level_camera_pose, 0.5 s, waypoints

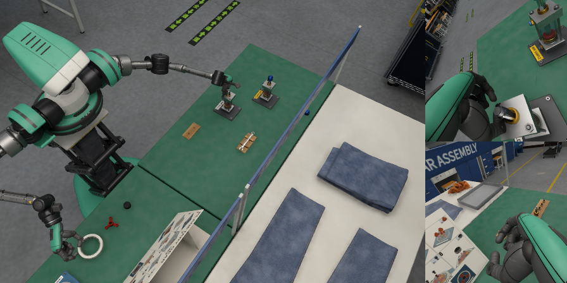R -469 1302 360, 72 67 -18, -25 1 -97, 6, tips 17 32 106, 18 62 108, 7 43 74, -9 40 66, -22 39 59. L 100 1446 1277, 0 100 0, -41 0 -91, 7, tips 17 -32 107, 18 -63 107, 6 -44 74, -10 -40 65, -21 -39 59. Base. Camera 1574, 1 84 55, 100 -2 0
R383826340572567482475501403006t500500500i500500500m500500500r500500500l500500500 L525862569500600500459500409007t500500500i500500500m500500500r500500500l500500500 B500500500

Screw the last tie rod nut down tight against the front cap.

Rl500500499 L525862569500600500459500409002i500509501r500500501l500500499
